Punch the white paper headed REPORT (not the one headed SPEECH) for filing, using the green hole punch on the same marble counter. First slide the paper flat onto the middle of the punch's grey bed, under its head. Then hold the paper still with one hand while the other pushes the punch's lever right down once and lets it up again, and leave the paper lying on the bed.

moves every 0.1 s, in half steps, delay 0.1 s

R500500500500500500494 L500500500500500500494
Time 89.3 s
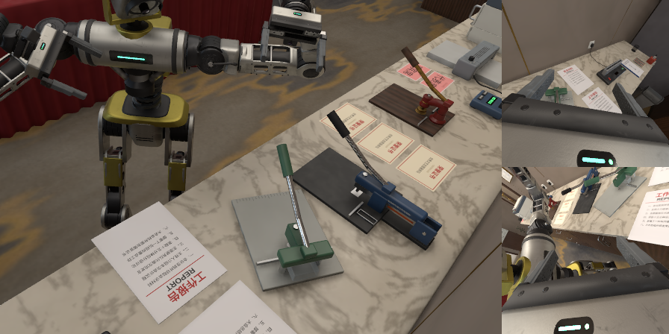C543 R422632454586549512489542410110e336665455 L535598433494537407400496505110e564638515

R501512493504502500500 L502516499504500500500
R499530480513506498486 L506540499510498502487
R499550467520510495500 L510566497519496502500
R500566455528512493490 L514586497528494502492
R501576448532514493500 L514590497533492504500
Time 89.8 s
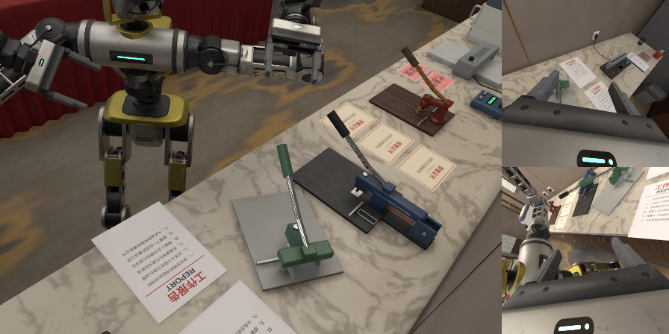C543 R422640449588545513485552416084e335671459 L536609433495547412400494502084e564642514

R500578446532516493490 L513584500533492504493
R501578448530516494500 L512576501533492504500
R501578448530516494490 L510570502533492504493
R500578446532516493500 L510564502535492503500
R500576446532514493490 L511560504535492503495
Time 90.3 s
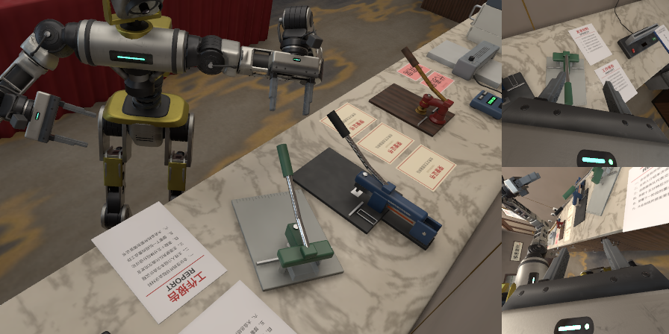C543 R422662434593534512480576439064e334685471 L539631433500572431401492492070e564644514

R500576446530514494500e518536522 L509556504533492504500
R500578446530516494490 L507554505533492504495
R500578446532516493500 L507550505533492504500
R500578446532516493500 L506548504534492505500
R500578446530516494500 L506546504533494504500
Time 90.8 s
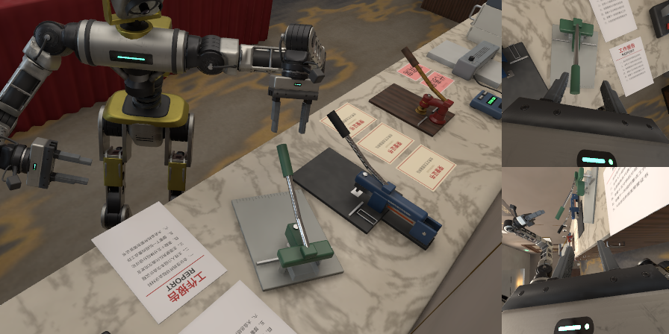C543 R422683420597524508480593468044e339694476 L542646434501590457402493482060e564638513

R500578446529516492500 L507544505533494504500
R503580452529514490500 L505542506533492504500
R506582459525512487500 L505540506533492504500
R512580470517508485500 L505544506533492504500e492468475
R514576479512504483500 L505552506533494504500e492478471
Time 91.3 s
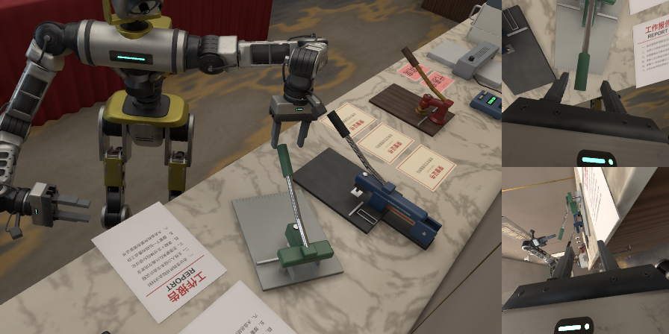C543 R423705407599512501488599496044e347700476 L544658436500599488404497474060e562628509

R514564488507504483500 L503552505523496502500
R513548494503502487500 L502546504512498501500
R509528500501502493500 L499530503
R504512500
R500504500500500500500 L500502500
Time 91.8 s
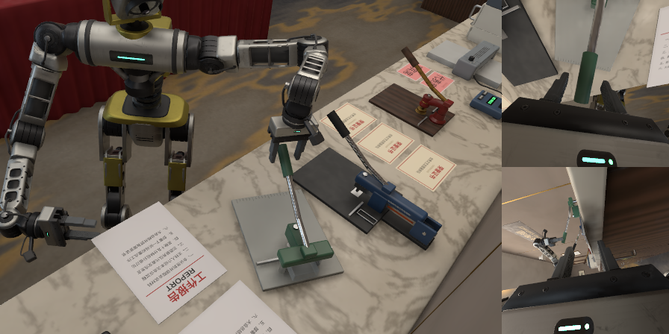C543 R426718405600500499500600500044e358703474 L544669437499600504404500471060e561626504

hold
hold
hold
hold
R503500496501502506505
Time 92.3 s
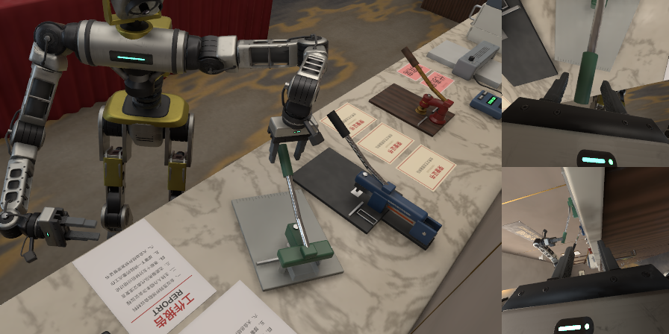C543 R426719405600500499500600500044e358703474 L544669437499600503404500471060e561626504

R504502494501506515514
R504506491504508525500
R506508490505510531509
R508506489503510532500
R508506489505510531509
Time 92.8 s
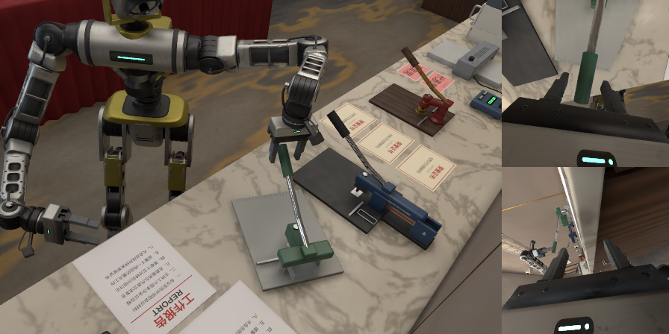C543 R427720403598521493480598503067e354702475 L544669437499600503404500471060e561626504

R506506490505510531500e484486490
R506506490503510532509e487484488
R505506488503510532500
R507506487505510531509
R507508487505510531500
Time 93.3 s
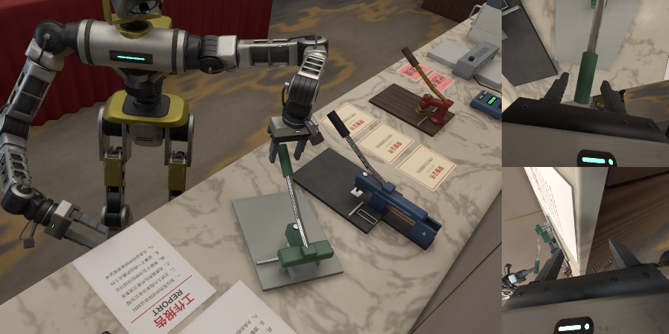C543 R429722400586549486452587510094e349698472 L544669437499600503404500471060e561626504

R511512486505510531503
R519520479503508523500
R525528474501504515500
R516528483
R506520495
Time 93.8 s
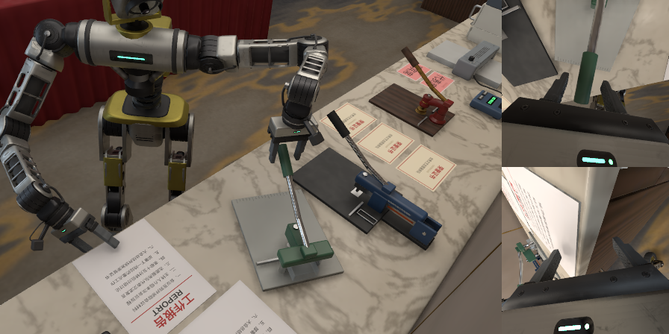C543 R434727394572567482435574516097e353693464 L544669437499600503404500471060e561626504

R500510500500502500500
hold
R492504506
R486504512
R479504517
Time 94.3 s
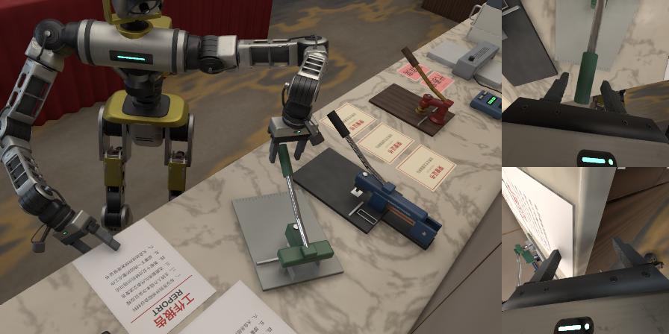C543 R433728395572567481436575516097e354694464 L544669437499600503404500471060e561626504

R478504522
R474504524
R476504523
R485504514
R494502505500498500495
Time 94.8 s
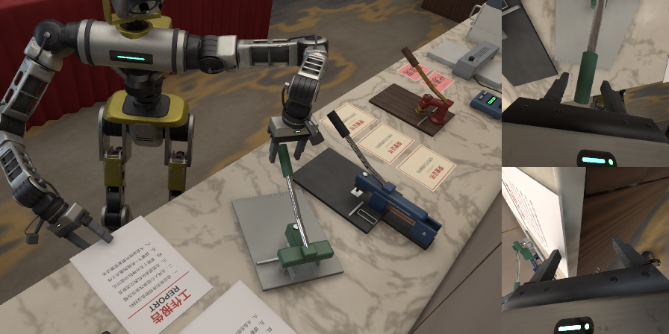C543 R428728400572566481436575517097e347694469 L544669437499600503404500471060e561626504

R497490504499496494500
R498478505500494487488
R502474504498492479500
R504482503497490472491
R505488502497490468500
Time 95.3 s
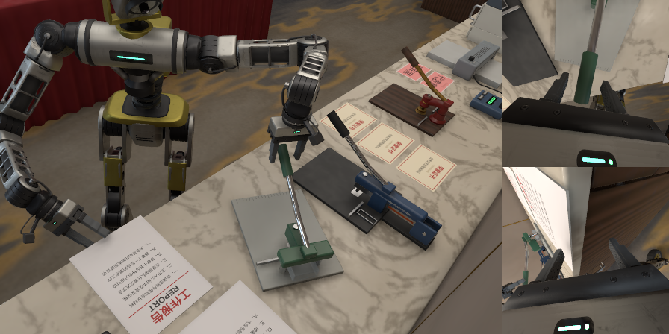C543 R427724401581557484445582513075e346695471 L544669437499600503404500471060e561626504

R505490502495488469492
R505490502495488469500
R504490503497490468491
R504492503498490470500
R503490501496490470491
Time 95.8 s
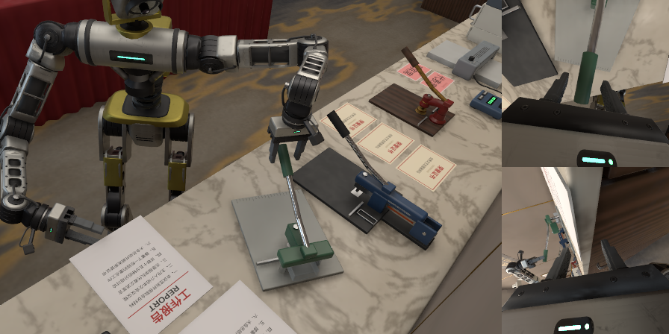C543 R429722402595529492471596505058e351700474 L544669437499600503404500471060e561626504

R503490501495490469500
R501490502496490470495
R501492502496490475500
R501494502497492481500
R501496502499496489500
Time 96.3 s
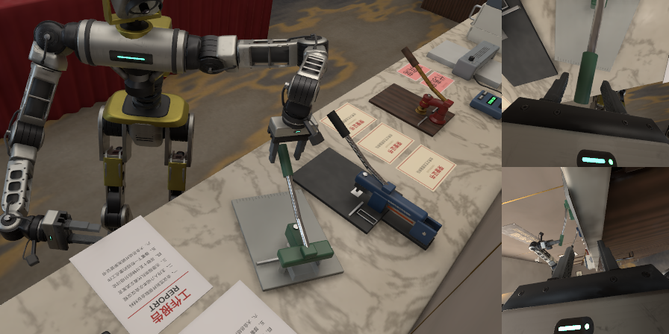C543 R429719402600503501497600500044e359701471 L544669437499600503404500471060e561626504

hold
hold
hold
R497504495500500509506
R495504489501500520517
R492504484500500527500
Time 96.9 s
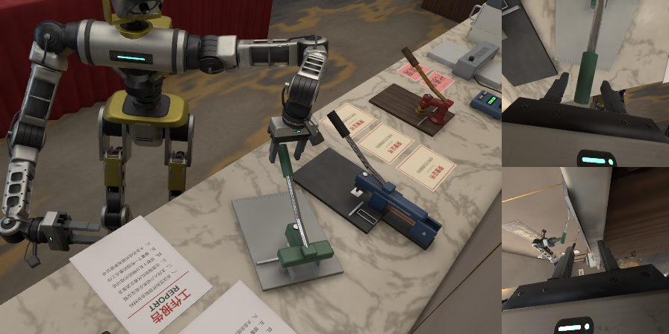C543 R429719402600502502498600500048e360700470 L544669437499600503404500471060e561626504

R487506479499500534511
R488506477498500537500
R487506478498500537510
R485506479498500537500
R484506477498500537511
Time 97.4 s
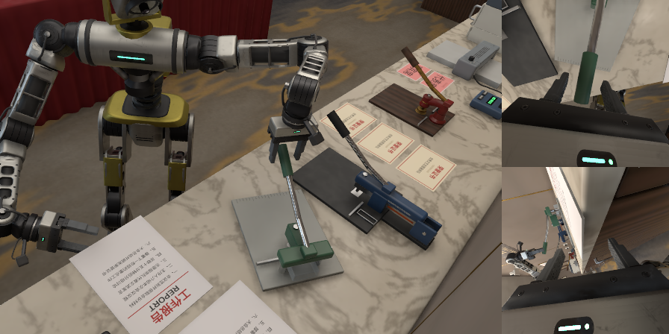C543 R426720396594533502467594499082e355694464 L544669437499600503404500471060e561626504

R484506477499500538500
R487506478499498538511
R486506476498498537500
R489508474499500534504
R504520469500500527500
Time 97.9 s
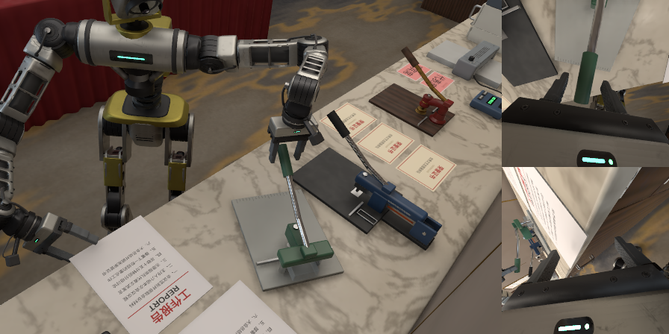C543 R422722390577564502436577498104e354684456 L544669437499600503404500471060e561626504

R517532467500500518500
R514530479
R505520493499500503500
R499510498
R498504501
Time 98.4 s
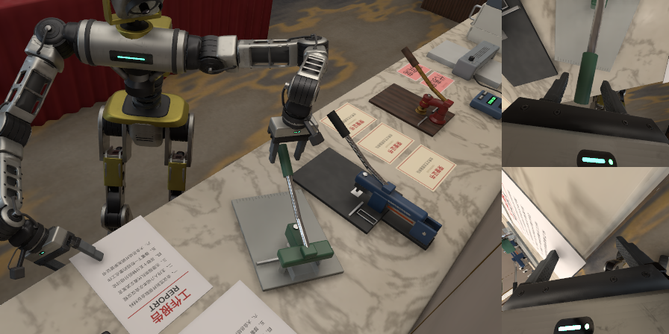C543 R423728384567574502426567498108e362680450 L544669437499600503404500471060e561626504

R488504511
R478504522
R471504528e463520525
R472504525
R483504515
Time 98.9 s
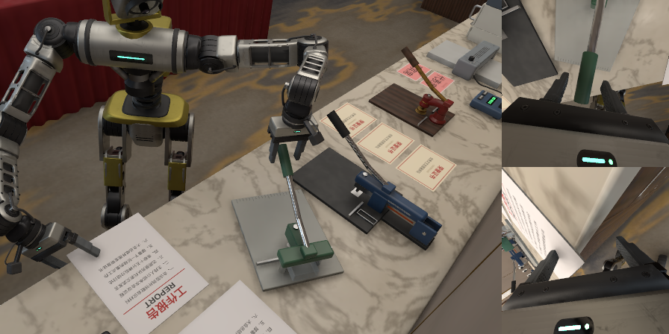C543 R421728387567574502426567498108e357682453 L544669437499600503404500471060e561626504

R493502508500500500494
R498488505501500493500
R499476507501498484485
R504476507500498473500
R508484507502500468490
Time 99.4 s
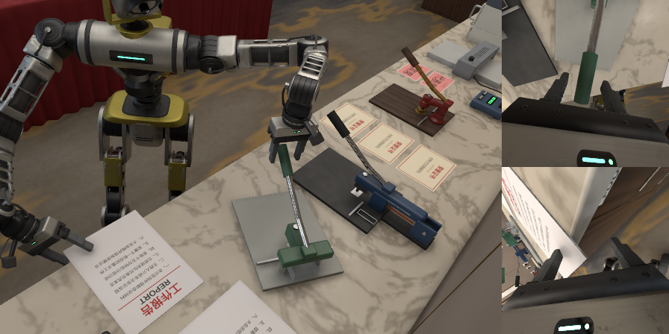C543 R418727390570571502429570498092e353684456 L544669437499600503404500471060e561626504

R507488505503500465500
R507488505502500463489
R507490505500500464500
R507490505500500464490
R505492506502500463500
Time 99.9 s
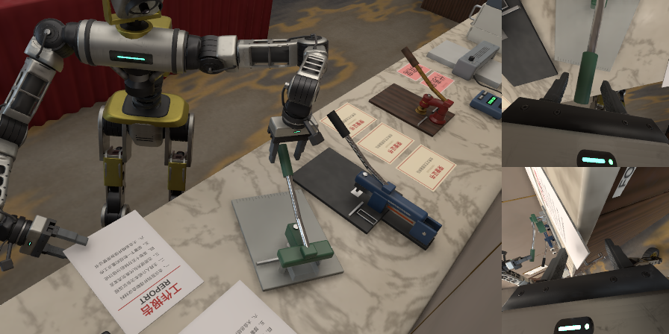C543 R420722392590543503457590499070e354689460 L544669437499600503404500471060e561626504

R506492508503500465490
R505490506503500465500
R504490504501500466494
R503492505501500470500
R502494504501500479500
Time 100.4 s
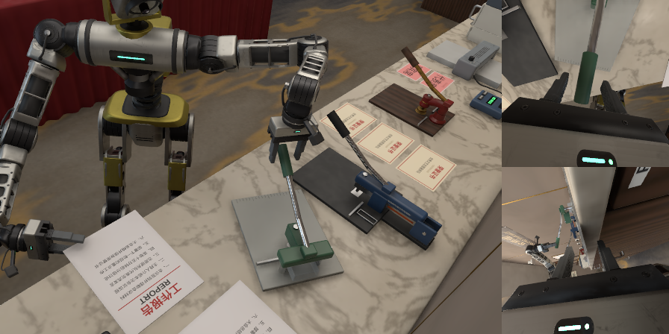C543 R421720393599513503487599500044e361693460 L544669437499600503404500471060e561626504

R501496502501500488500
hold
hold
R503500501500500500495 L500512500500498500496
R503500501501500502485 L500526500500498500490
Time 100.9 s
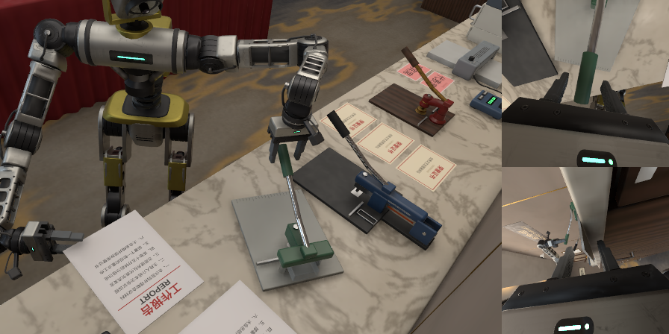C543 R421719394600499503501600500044e364693460 L544669437499600503404500471060e561626504

R504500503501502502500 L501540502
R504500503500504500495 L499546503500500500496
R502502504 L499540503
R501500502 L501530502
R501500502 L501516502
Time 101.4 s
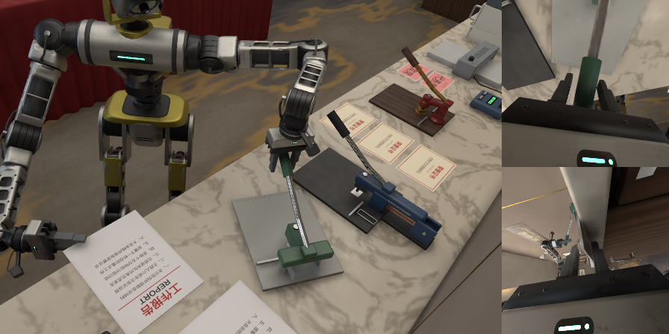C543 R422719395600500501500600500024e363695462 L544679437499600503405500470046e562629505

hold
L500500500
R500500500500500500476 L500500500500500500460
L500500500500500500460
L500500500500500500466
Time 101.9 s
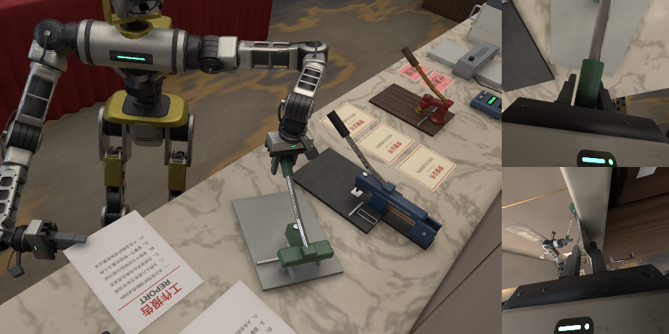C543 R422719395600500501500600500004e362695462 L544681437499600503405500470027e562630506

hold
R500496500
R500488500 L495500503
R500478500 L488500504500498500500
R500472500 L478498509500494500500
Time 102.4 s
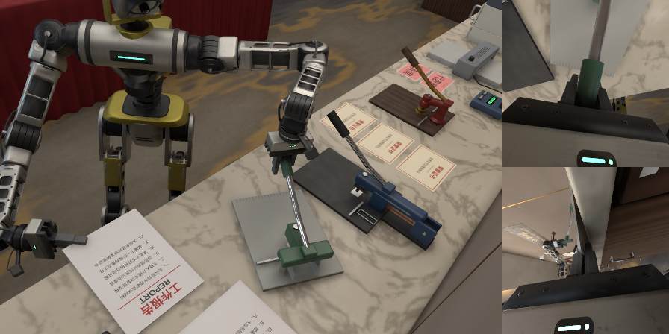C543 R422717395600501501499600501003e362695462 L544681437499600503405500470028e562630506

R498472501498500496500 L466498513500492500500
R497480504 L456496515500490500500
R497490504498500496500 L451496518500490500500
L445496521502488499500
L441496521502486499500
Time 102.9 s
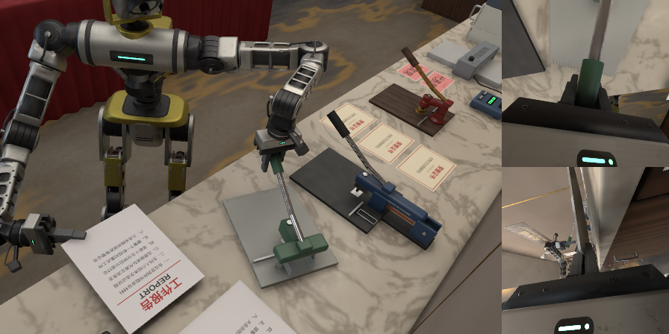C543 R422713395600500501500600500003e359696464 L537682440499600503408500462028e562630506

L438496520500486500500
L437496518500484500500e496490488
L438496515500484500500
L437498512500482500500
L437496507500482500500
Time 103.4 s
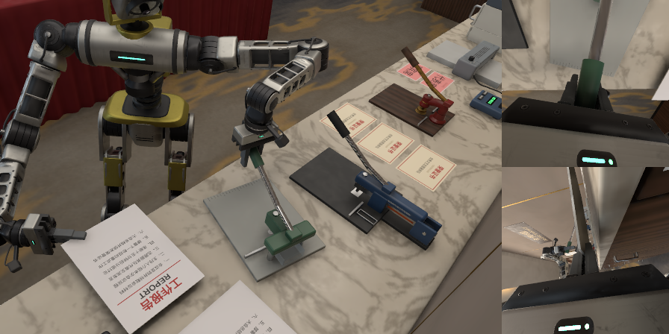C543 R422713395600500501500600500003e359696464 L521682444498600503416500446028e561627503

R498500501 L437496503500482500500
L436496498500482500500
L438496493500482500500
L447496493500484500500
L460498496500490500500
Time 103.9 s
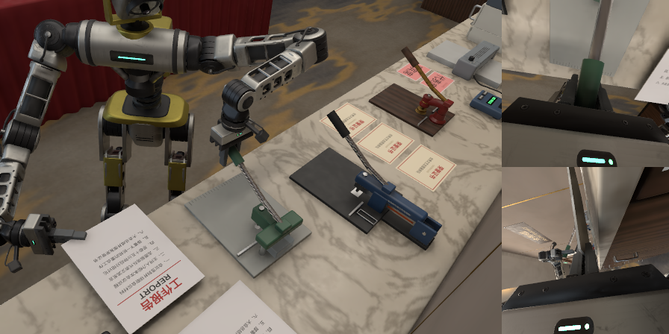C543 R423713395600500501500600500003e360696464 L507682443497600503428500431028e556616495

L477498498
L487496502500500500500
hold
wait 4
R496498500
hold
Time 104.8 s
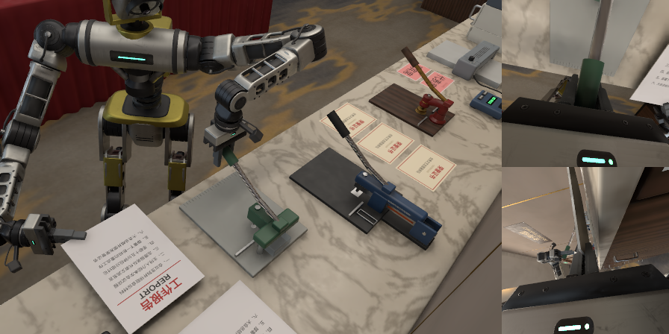C543 R422713395600500501500600500003e360696464 L504682442497600503430500429028e554613492

R498498501
hold
hold
R505500524
R514500549
R521500572
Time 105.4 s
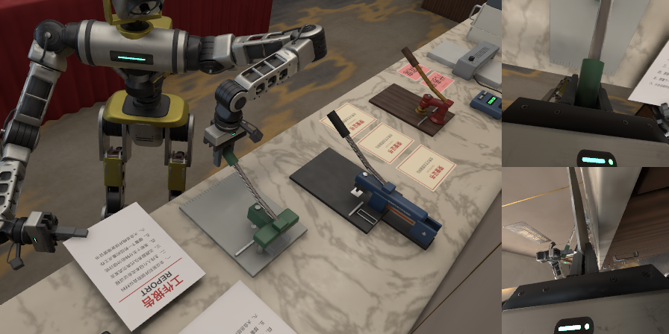C543 R423713398600500501500600500003e358697466 L504682442497600503430500429028e554613492

R529498588e476542581
R535498597e481538583
R537496596e483530578
R539498595e487524572
R540498592e491518567
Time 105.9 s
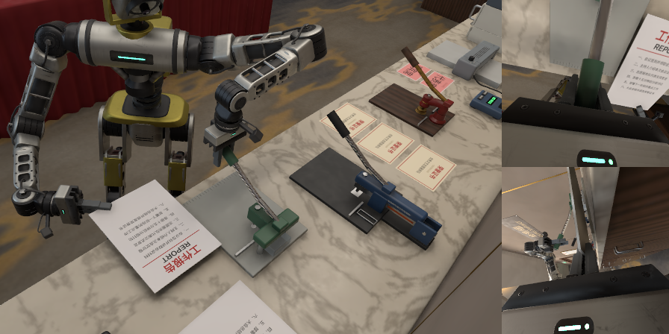C543 R433713422600500500500600500003e352707487 L504682442497600503430500429028e554613492

R543498590e495514565 L492496502
R546498591e497512562
R548500590e501510560
R548500588e505508555
R552500586e510508551
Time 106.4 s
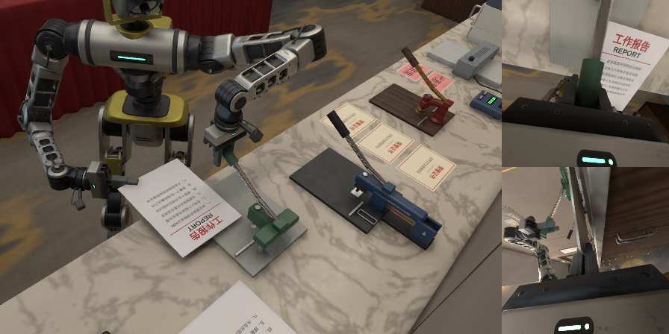C543 R446713447600500500500600500003e350711505 L504682442497600503430500429028e554613492

R557500581e516508546
R562502570e526510534
R565504553e535510520
R557508512e544512494
R549510473e549514469
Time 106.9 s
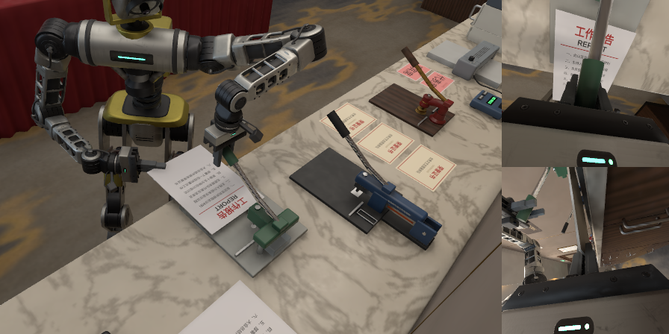C543 R463714465600500501500600500003e356713515 L504682442497600503430500429028e554613492

R540508460e546512461
R536504464e538506465
R530500467e534502470
R529500468e533502472
R523500475e529502477
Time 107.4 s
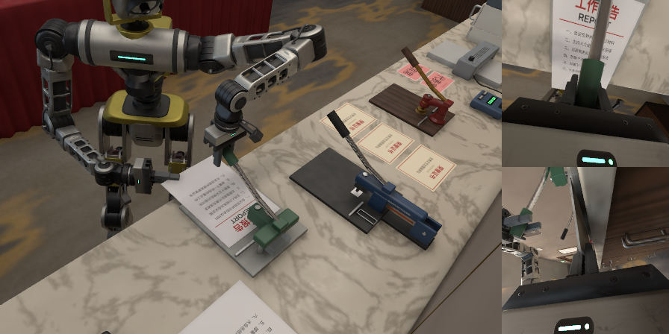C543 R474716455600500501500600500003e367716506 L504682442497600503430500429028e554613492

R518500482e521500485
R509498491e512500492
Re504500498
hold
hold
L493510504495500494500
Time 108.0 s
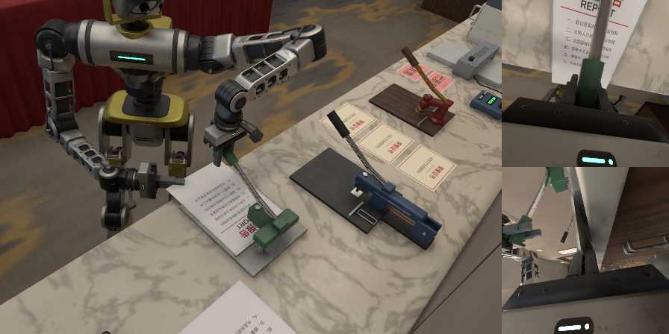C543 R478716451600500501500600500003e372716502 L504682442497600503430500429028e554613492

L496528504489500488500
L496544504484500481500e495500485
L496556504480500479500
L497558504480500479500
L499554503484500481500
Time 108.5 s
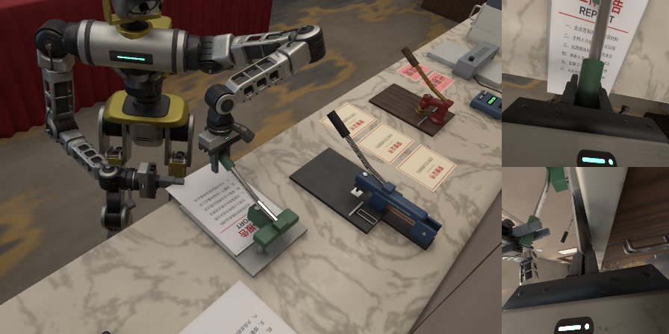C543 R477716451600500501500600500003e371716502 L503691443509599491430500428028e552613489

L499546503488500486500
L501538502490500489500
L501532502493500490500
L501532502496500491500
hold
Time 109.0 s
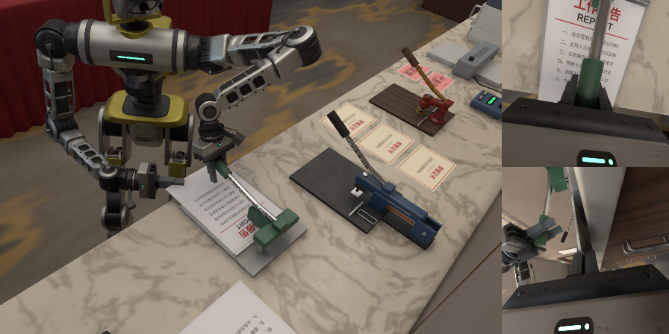C543 R477716451600500501500600500003e372716502 L503699443522595478430499428028e548611481

hold
L498510505506500504500
L498494505512500510500
L498476505519500515500
L499456503523500520500
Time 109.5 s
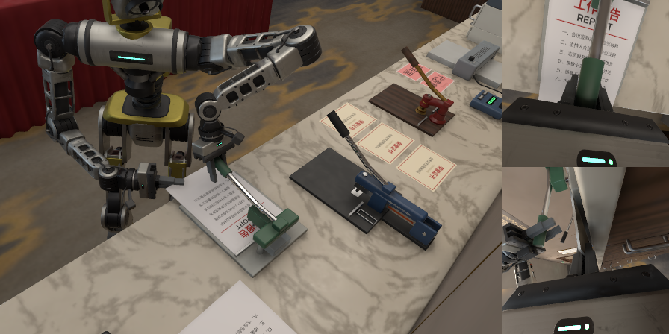C543 R477716451600500501500600500003e371716502 L503699443521595478430499428028e548611482

L503446501525500523500
L504444498522500522500
L505454497518498518500
R500502500500500500521 L503466496513498513500
L502482499507498510500
